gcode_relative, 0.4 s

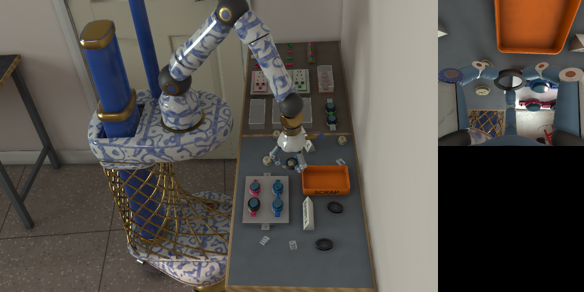R 445 -166 820, 0 0 -100, -46 -89 0, 41, tips 0 -30 132, 24 14 132, -25 14 133. Base. Camera 451 -1405 2035, -14 73 -67, 99 10 -11

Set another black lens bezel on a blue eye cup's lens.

G91 G1 X-46.9 Y-52.2 Z-2.7 A0.4 B-0.1 C-1.5 S26.4
M100 (index) 0.7 -1.6 0.3
